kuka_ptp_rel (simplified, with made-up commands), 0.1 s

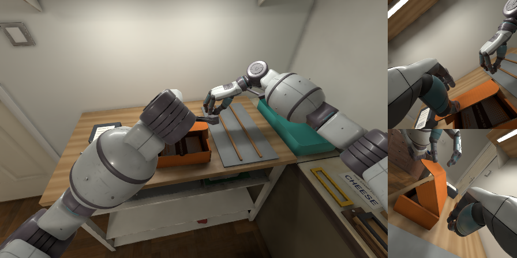R joints 86 43 -50 73 114 -73 -73, 826 -215 125, 8 32 -94, 4 94 33, 0, tips 21 51 153, 30 64 155, 6 62 153. L joints 73 17 -50 127 -2 -104 51, 686 -38 230, 39 0 -92, -92 0 -39, 40, tips 21 -28 153, 30 -88 154, 6 -88 154. Torso joints 417. Base. Head -11 42. Camera 226 -16 596, 73 -14 -67, -19 -98 0

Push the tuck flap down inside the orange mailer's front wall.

R: PTP_REL {A1 -0.06, A2 -1.95, A3 -0.36, A4 -0.97, A5 -0.60, A6 0.02, A7 0.85}
L: GRIP(40.2)
